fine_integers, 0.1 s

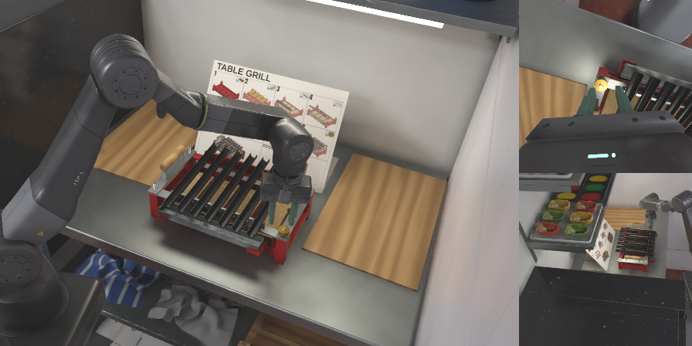R 322 -519 140, 1 1 -100, -12 99 1, 36. Base. Camera -566 -554 982, 78 8 -62, 15 -99 6
32207,-51947,14021,-1886,31299,148,3567,0,0,0

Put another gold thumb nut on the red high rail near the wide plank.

34402,-47664,15845,-2913,30967,656,3967,3,-13,1
